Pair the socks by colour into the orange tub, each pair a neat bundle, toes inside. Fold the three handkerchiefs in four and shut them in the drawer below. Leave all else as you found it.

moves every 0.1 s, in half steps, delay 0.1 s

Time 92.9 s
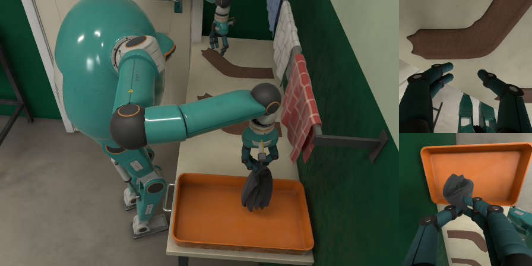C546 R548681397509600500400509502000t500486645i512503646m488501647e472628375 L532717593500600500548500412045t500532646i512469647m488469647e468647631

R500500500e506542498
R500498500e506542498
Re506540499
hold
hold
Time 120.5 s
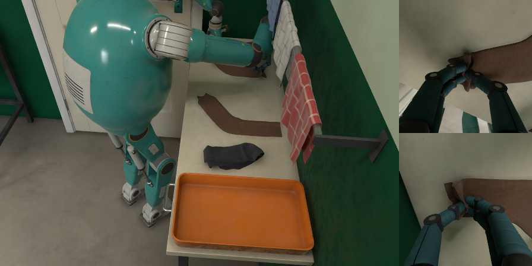C546 R583737588502600501400502502000t500492646i512506647m488505647e555675518 L528739618500600500549500413000t500508646i512494646m488494647e465641628

R495482497508498488500m500481490 L498474499
R492472497510498485500 L498468496500498500500
R489472495511498483500 L494466494
R488472497511498483500 L493468493500498500500
R488474497511498483500 L493470493
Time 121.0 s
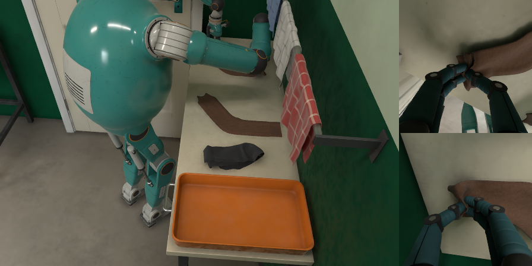C546 R582731587516598510401516501000t500492646i512506647m488505647e558676508 L527731616500600501551500414000t500508646i512494646m488494647e464635629

R487474498509498482500 L494470491499498502500
R488474497508496484500 L491470492499496502500
R488474497507494486500 L489470491500494500500
R486474500504492486500 L486472488500492500500
R486474500502492487500 L483474489500490500500
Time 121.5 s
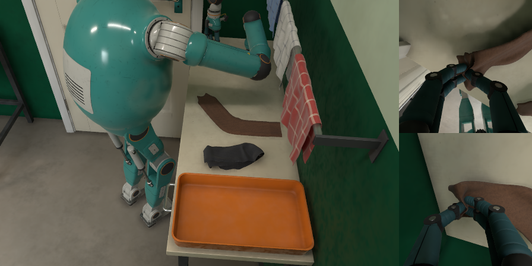C546 R578722587532593519405533498000t500492646i512506647m488504647e560675501 L524722614500600501556501417000t500508646i512494646m488494647e461627630

R483474501502492487500 L481474490499490502500
R480476501502492487500 L478474486499492502500
R480474501502492487500 L474474485500492500500
R479474503503492485500 L472476484500490500500
R476476503503492485500 L470476483497490501500
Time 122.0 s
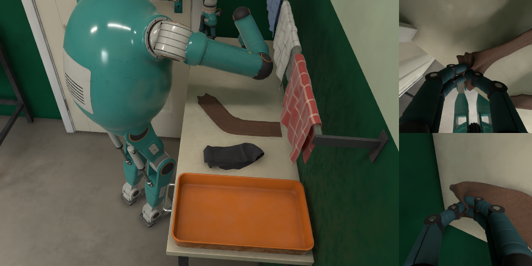C546 R573715587542588523411544492000t500492646i512506647m488504647e561673500 L518715610500600501563501422000t500508646i512494646m488494647e457619632

R476476503502492487500 L466478482499492502500
R476474503502492487500 L464478481500492500500
R473476504502492487500 L463478480500490500500e480466501
R475480505503494488500 L465480484499492502500e483468501
R478482505502494489500 L469484485499494502500
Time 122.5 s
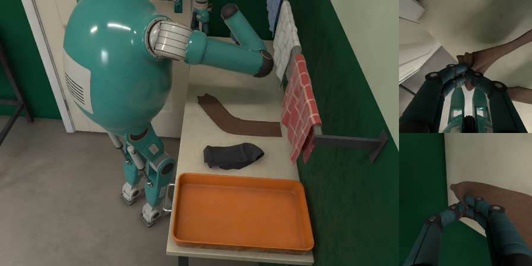C546 R567708589551581528418556487000t500492646i512506647m488504647e561672502 L508709605500600500569500427000t500508646i512494646m488494647e451611633

R483488503500494493500 L475490486499494502500
R491488503502496494500e504486505 L484490492
R494496501e503486502 L491496496
hold
hold
